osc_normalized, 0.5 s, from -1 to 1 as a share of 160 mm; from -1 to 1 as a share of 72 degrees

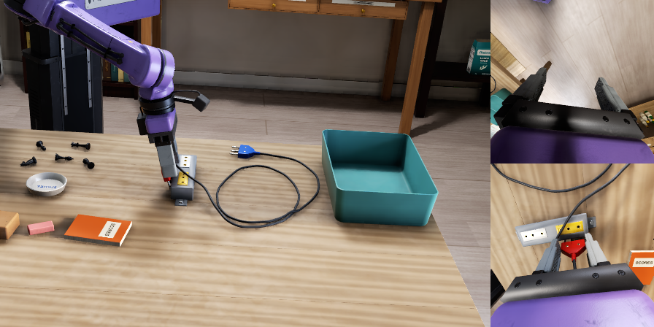R 682 -318 63, 15 13 -98, 67 -74 0, 47. L 510 416 302, 0 0 -100, 0 100 0, 94. Camera 1605 -1208 736, -56 69 -46, 75 66 7

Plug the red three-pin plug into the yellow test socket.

[0.027, 0.025, 0.122, 0.010, -0.006, 0.001, 0.37, -0.002, 0.004, 0.000, 0.000, 0.000, 0.001, -1.00]
